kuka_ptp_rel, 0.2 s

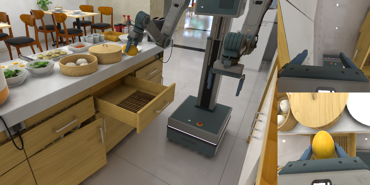R joints 21 12 105 -7 -113 81, 581 -378 917, 21 -32 -92, -98 -8 -19, 71. L joints 44 0 63 0 -107 0, 724 240 882, 0 0 -100, 0 -100 0, 110. Torso joints 786. Camera 1570 365 1283, -73 -49 -48, -57 83 1

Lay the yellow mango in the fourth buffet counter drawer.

R: PTP_REL {A1 0.03, A2 -3.81, A3 -2.62, A4 -6.32, A5 -0.36, A6 -1.37}
R: GRIP(68.4)
L: PTP_REL {A1 -0.02, A2 -0.02, A3 0.06, A4 -0.03, A5 -0.03, A6 0.01}
